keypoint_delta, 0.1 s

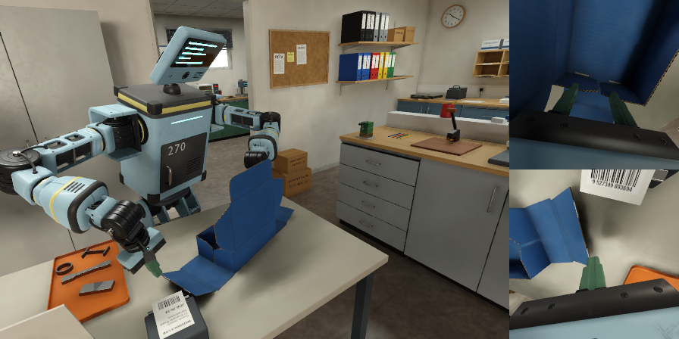R -304 522 601, 15 96 21, -54 26 -80, 0. L -7 520 925, 2 100 -2, -83 3 56, 58. Base. Camera 607, -2 35 94, 100 5 0

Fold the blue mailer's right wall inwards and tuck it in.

R497501497 L499513502493499505501501500 B500500500
